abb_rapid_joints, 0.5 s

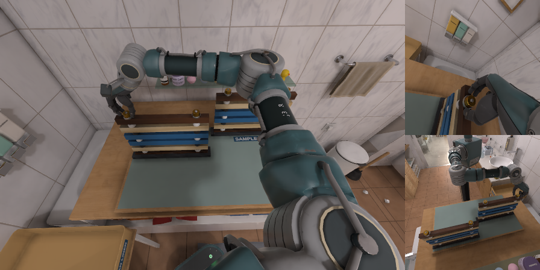R joints 95 36 -92 89 83 -56 18, 634 -32 1145, 1 0 -100, 78 62 0, 36, tips 15 22 124, 24 72 126, 6 72 125, -10 40 65, -21 39 59. Torso joints 808. Base. Head -32 50. Camera 120 -45 1525, 55 -34 -76, -53 -85 0
MoveAbsJ [95.0,35.7,-91.7,88.6,82.8,-55.7,17.7], vmax, fine, tool0;
g_MoveTo 35.6;
Set_thumb [15.1,21.7,124.3];
Set_index [23.6,72.3,125.6];
Set_middle [6.2,72.3,124.9];
Set_ring [-9.7,39.5,65.2];
Set_little [-21.2,38.6,58.7];
Set_torso [808.2];
Set_base [0.0,0.0,0.0];
Set_head [-32.0,49.6];

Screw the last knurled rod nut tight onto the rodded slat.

MoveAbsJ [87.5,26.2,-78.9,61.6,113.7,-76.5,-57.7], vmax, fine, tool0;
Set_thumb [15.2,21.5,124.3];
Set_index [23.6,72.8,125.6];
Set_middle [6.4,72.5,125.0];
Set_ring [-9.7,40.0,66.3];
Set_little [-21.1,38.5,59.2];
Set_torso [811.6];
